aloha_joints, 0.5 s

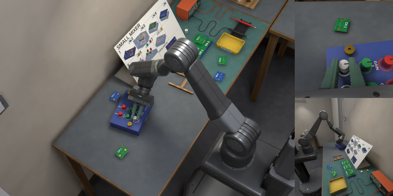R joints 3 52 79 52 73 51, 544 98 77, -12 76 -64, 99 16 0, 17. Torso joints 450. Base. Camera -75 752 1652, 34 -41 -85, -83 -56 -6
[0.059, 0.908, 1.379, 0.901, 1.271, 0.882, 0.15, 0.450, 0.000, 0.000, 0.000]

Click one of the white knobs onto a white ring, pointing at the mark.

[0.054, 0.912, 1.379, 0.892, 1.257, 0.878, 0.00, 0.450, 0.000, 0.000, 0.000]
